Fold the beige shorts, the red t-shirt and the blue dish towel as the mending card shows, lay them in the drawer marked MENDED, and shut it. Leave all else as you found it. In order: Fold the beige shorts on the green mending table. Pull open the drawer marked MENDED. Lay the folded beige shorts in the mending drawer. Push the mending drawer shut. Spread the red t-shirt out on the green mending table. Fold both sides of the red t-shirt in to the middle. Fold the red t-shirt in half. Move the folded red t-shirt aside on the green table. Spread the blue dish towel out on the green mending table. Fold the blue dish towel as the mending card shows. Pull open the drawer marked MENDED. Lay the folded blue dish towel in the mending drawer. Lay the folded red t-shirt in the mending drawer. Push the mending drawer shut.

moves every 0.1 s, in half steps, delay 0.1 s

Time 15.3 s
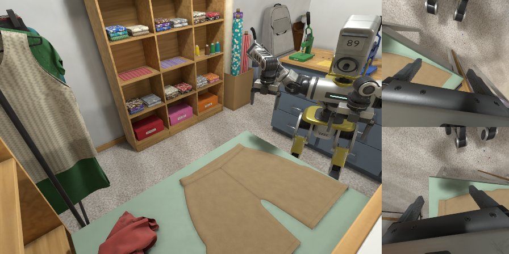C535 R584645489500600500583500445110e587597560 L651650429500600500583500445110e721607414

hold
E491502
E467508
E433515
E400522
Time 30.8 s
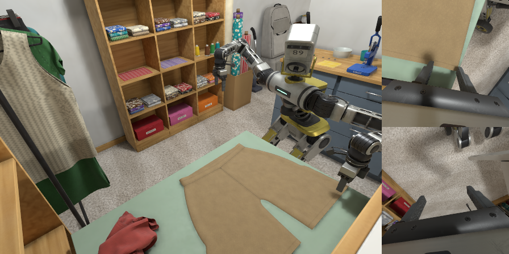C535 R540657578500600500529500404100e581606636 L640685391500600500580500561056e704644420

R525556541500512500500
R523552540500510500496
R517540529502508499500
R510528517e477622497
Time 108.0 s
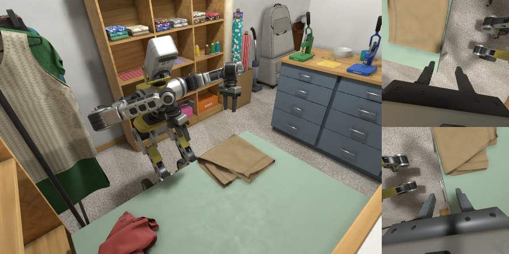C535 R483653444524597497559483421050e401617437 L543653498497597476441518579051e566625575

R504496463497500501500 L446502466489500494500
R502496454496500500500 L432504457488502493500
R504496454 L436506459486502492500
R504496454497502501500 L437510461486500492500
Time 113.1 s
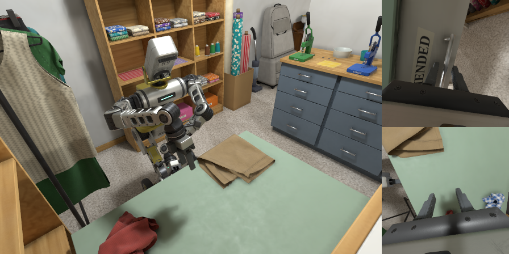C535 R488648395523596485558474423050e416618438 L471722430530548418470587540032e508655501

L503500499500500500468
hold
L500500500
hold
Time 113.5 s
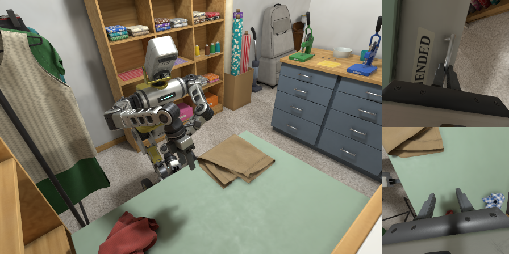C535 R488648395523596485558474423050e416618438 L471722430530548418470587540009e509655501

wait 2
L493500508
L490500515
L482500524
R501498503 L476502532
L468502542
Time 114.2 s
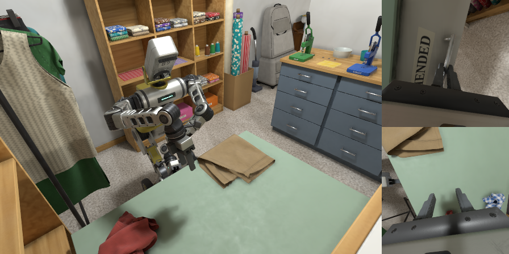C535 R488649395522596485558474423050e416618438 L471722430530547417470587539010e508655501

L465502545
L463502548
L462502550
L460502553e490516501
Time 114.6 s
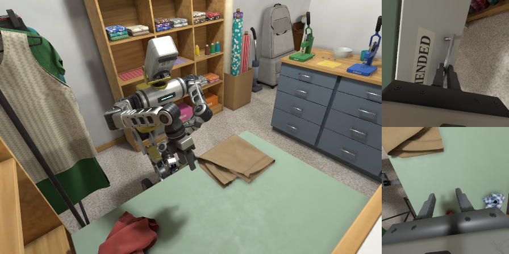C535 R488649395522596485558474423050e416618438 L467722435531547417470587539010e507655501

L459502555e491526504
L456502556e491524504
L456502556e487518502
L466502543
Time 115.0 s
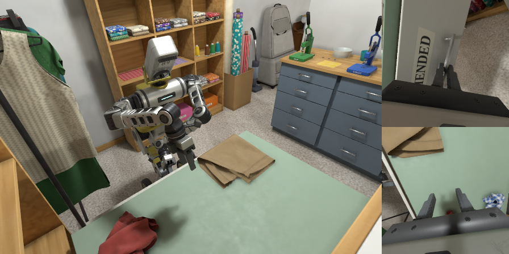C535 R488649395522596485558474423050e416618438 L462722442531547417471587539010e505659502

L478502529
hold
hold
R499498502 B497500500
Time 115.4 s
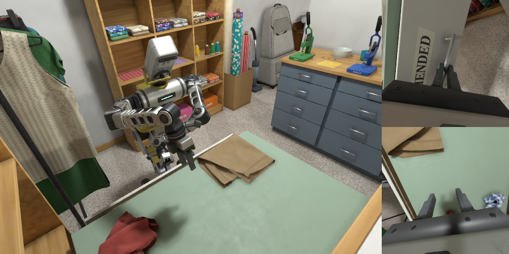C535 R488649395522596485558474423050e416618438 L459722446531547417470587539010e504660502

B487500500
B472500500
B458500500
B447500500
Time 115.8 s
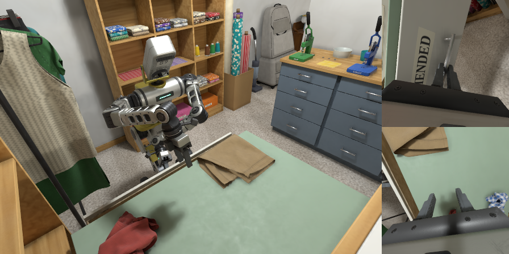C535 R482649403522596485558475423050e410618446 L454722453531547417470587539010e498660510

B441500500
B440500500
B443500500
B450500500
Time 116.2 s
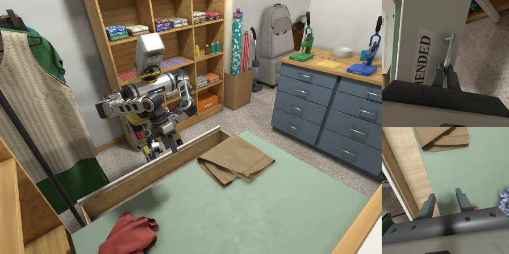C535 R469649421523596485558474423050e399618461 L440722471531547417470587539010e487660525

B460500500
B474500500
B489500500
hold
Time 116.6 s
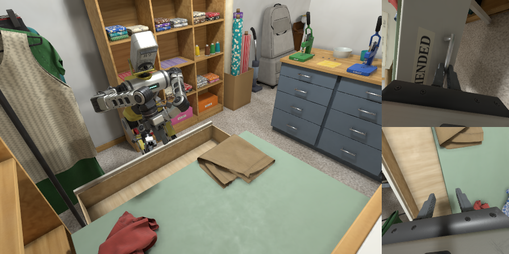C535 R459648434523596485558474423050e388618476 L430722484531547417470587539010e475660540

hold
hold
hold
hold
L500500500500500500500 B497500500
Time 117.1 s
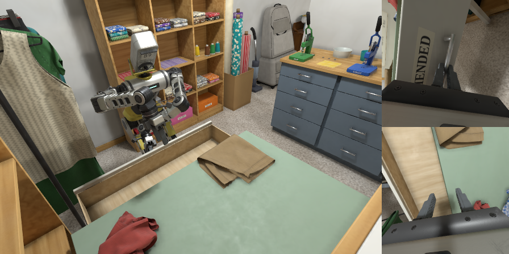C535 R460649433523596485558474423050e388618476 L430722484531547417470587539010e476660540

B487500500
B477500500
B474500500
B484500500
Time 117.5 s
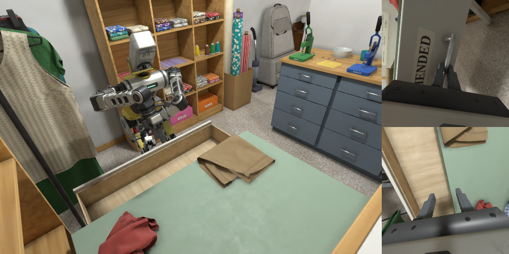C535 R456649438522596485558474423050e385618480 L429722487531546417471588538010e473660544

hold
L489500517
hold
hold
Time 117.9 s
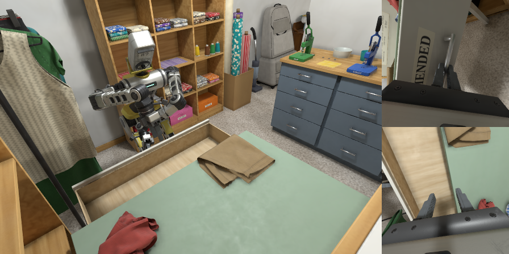C535 R455649440523596485558474423050e383618483 L426722490531547417471588538010e471660547

hold
L500500500500500500500 B497500500
B488500500
B478500500
B475500500
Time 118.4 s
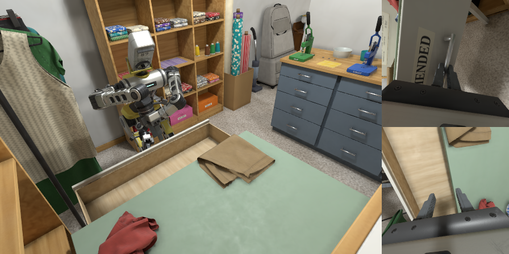C535 R453649442522596485558475423050e380618487 L426722490532546417471588538010e468660550

B483500500
hold
L489500517
hold
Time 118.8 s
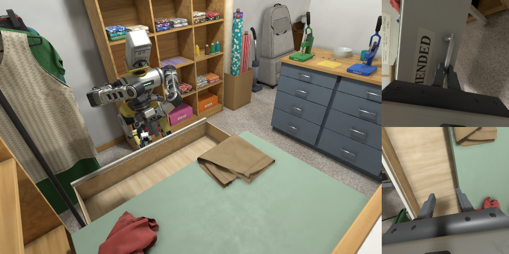C535 R449648448523596485558474423050e377618490 L422722495532546417471588537010e465660554

hold
hold
L500500500500500500510
L500500500500500500506
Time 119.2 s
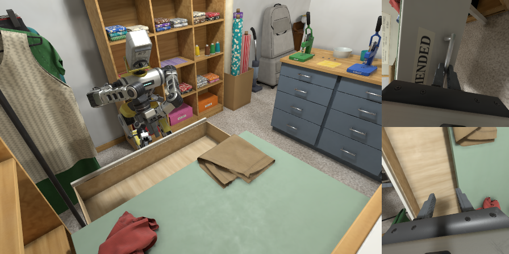C535 R450649447523596485558474423050e378618490 L422722495532546417471588538010e465660554

L500498500500500500512
L499498502
L499498502
L495496509
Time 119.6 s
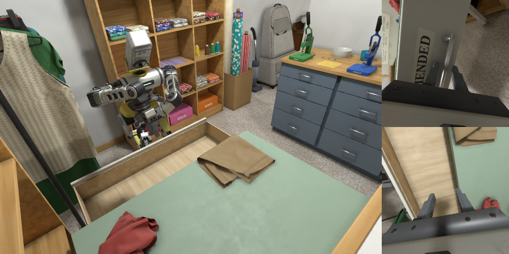C535 R450648447523596485558474423050e378618490 L422722496532546417472588538032e465660554

L490492519
L490484527
L491478529500500500505
L499472527504500502500
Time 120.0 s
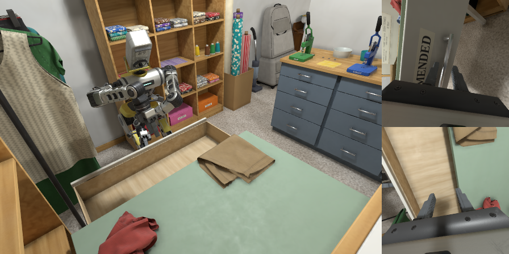C535 R450648447523596485558474423050e378618490 L420719500532546417471588538032e466659554

L505464521508498507504
L511450517511498508500
L515438519513498509503
L518430521514500508500
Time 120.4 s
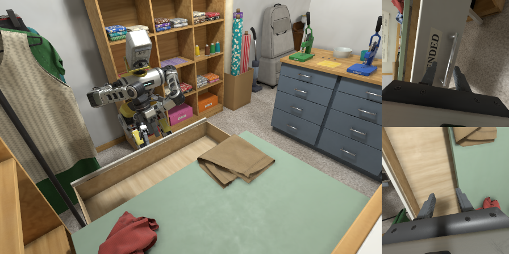C535 R450648447523596485558474423050e378618490 L421710505530553420467584543044e473652554

L521428520513500509503
L523428521513498509500
L524430522511498508503
L525440520512498507500
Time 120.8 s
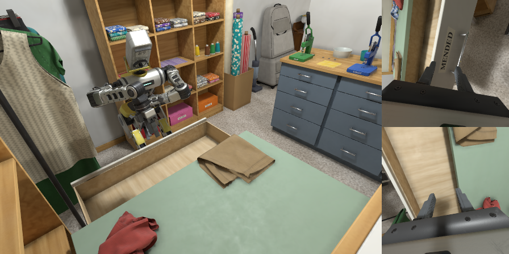C535 R450648447523596485558474423050e378618490 L426694509526562426461577551050e483644556

L526452519512498507504e541454517
L530464516511498506500e533456518
L535472512505498503503e532470520
L541480504
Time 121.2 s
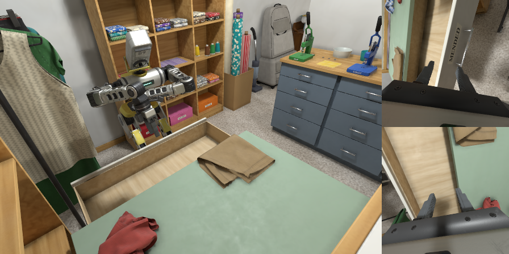C535 R450648447523596485558474423050e378618490 L431685513524568431458571556054e489637559

L550480495501498498503
L561480488
L568482480501498498504
L574482472501498498500
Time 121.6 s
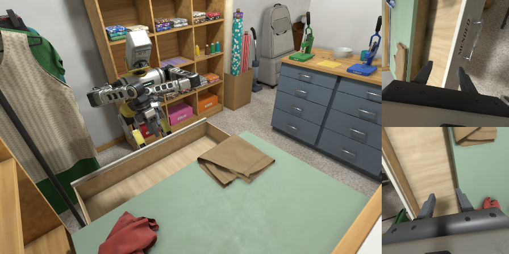C535 R450648447523596485558474423050e378618490 L441681513525569432457571556060e498634565

L580484466501498498503
L584484462501498498500
L586486458501498498503
L587486456501498498500
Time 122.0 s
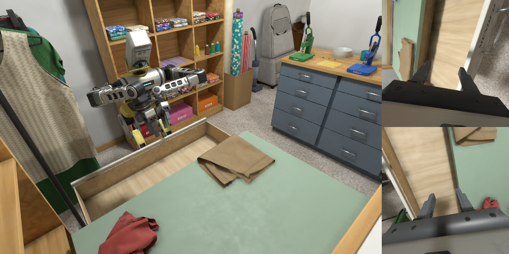C535 R450648447523596485558474423050e378618490 L461677504527570434457571556070e510632576

L588488454501498498504
L587488452501498498500
L586490454501498498503
L584492454
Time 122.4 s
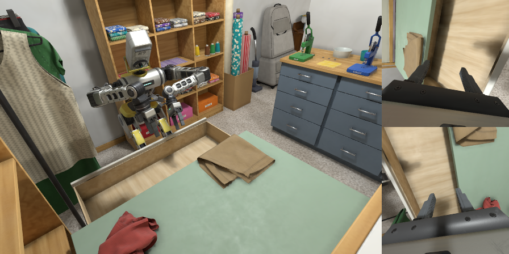C535 R450648447523596485558474423050e378618490 L477675496529570435457570557074e514632581

L579494454501498498503e505498507
L573496458e500498500
L567496461499498497500e497498496
L563502464e497506494
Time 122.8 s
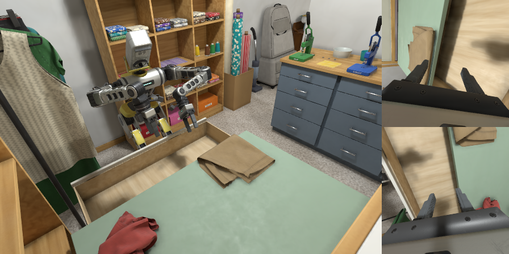C535 R450648447523596485558474423050e378618490 L494673486530570436457570557080e515632583

L560508464
L559518466
L557524465
L555528466
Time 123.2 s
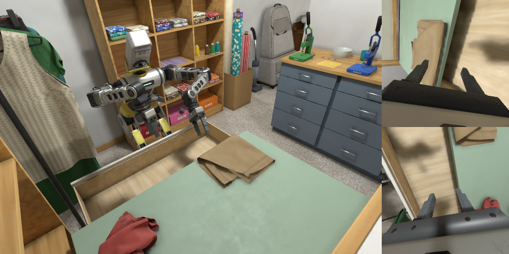C535 R450648447523596485558474423050e378618490 L508675478531570436457571556080e514634582

L551532469
L543530471
L532528474
L524522477
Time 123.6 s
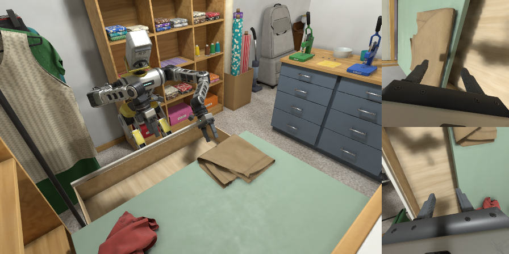C535 R450648447523596485558474423050e378618490 L519682471531570436457571556080e511640577

L519520481
L514516483
L512516486
L508516489
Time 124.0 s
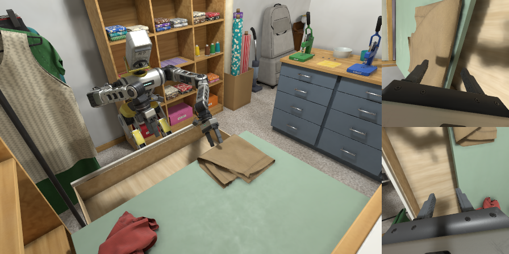C535 R450648447523596485558474423050e378618490 L523687467531570436458571556080e508643574

L507514492
L503508495
hold
hold
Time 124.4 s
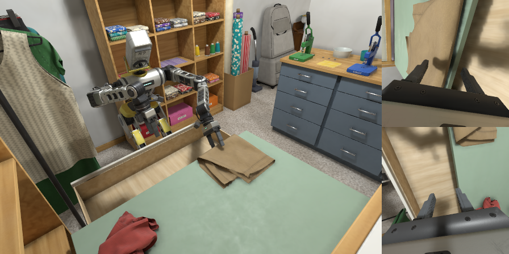C535 R450648447523596485558474423050e378618490 L524689465531570435458571556080e507644573

L500508500
L502516501
L500520500
L500516500
